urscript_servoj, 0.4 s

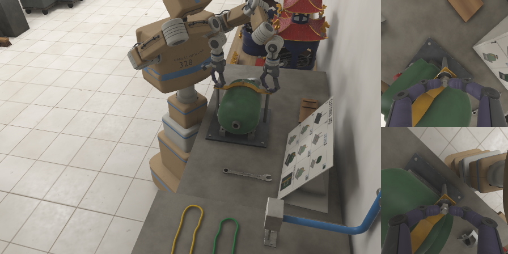R joints 131 -7 -97 102 -69 35 38, 281 -7 209, 0 0 -100, -97 25 0, 14, tips 0 -16 129, 0 14 130. L joints 127 -4 -135 63 -63 52 -35, 483 139 209, 0 0 -100, 98 -18 0, 12, tips 0 15 129, 0 -13 130. Torso joints 457. Base. Camera 1236 -892 1066, -61 45 -65, 63 78 -6
servoj([2.2807, -0.1165, -1.6966, 1.7859, -1.1985, 0.6045, 0.6604]) # right
rq_move(227) # right
set_thumb([0.000, -0.016, 0.129]) # right
set_index([0.000, 0.014, 0.130]) # right
servoj([2.2248, -0.0746, -2.3584, 1.0986, -1.1004, 0.9143, -0.6058]) # left
rq_move(232) # left
set_thumb([0.000, 0.015, 0.129]) # left
set_index([0.000, -0.013, 0.130]) # left
set_torso([0.457])
set_base([0.000, 0.000, 0.0000])

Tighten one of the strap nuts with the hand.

servoj([2.2635, -0.1167, -1.6788, 1.7789, -1.2294, 0.5949, 1.5969]) # right
rq_move(255) # right
set_thumb([0.000, -0.009, 0.126]) # right
set_index([0.000, 0.003, 0.124]) # right
servoj([2.2366, -0.0828, -2.3920, 1.1061, -1.0570, 0.9367, -1.5625]) # left
rq_move(255) # left
set_thumb([0.000, 0.008, 0.125]) # left
set_index([0.000, -0.002, 0.124]) # left
set_base([0.000, 0.000, -0.0001])
